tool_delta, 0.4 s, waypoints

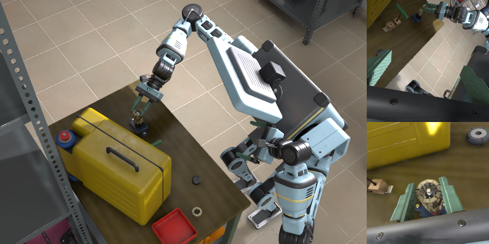R -141 1514 1125, -50 53 -68, -81 0 59, 36. L 267 1254 821, -60 55 58, 40 -42 81, 110. Base. Camera 1630, 3 82 58, 100 -4 0

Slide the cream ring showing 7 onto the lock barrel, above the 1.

R493500507500500500494 L500500500 B500500500
